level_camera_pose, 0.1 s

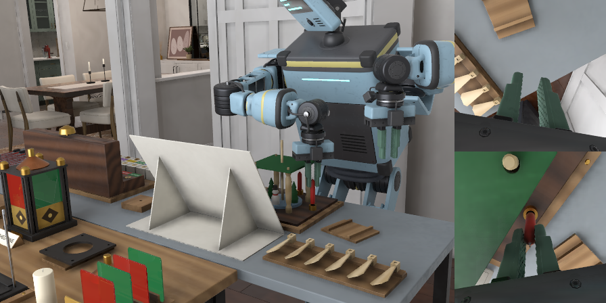R 233 448 1427, 0 100 0, 99 1 12, 13. L 389 318 1232, 0 100 0, 99 0 11, 20. Base. Camera 551, -1 24 97, 100 4 0
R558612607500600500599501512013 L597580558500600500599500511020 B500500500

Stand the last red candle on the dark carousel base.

R558613607499600500599501512000
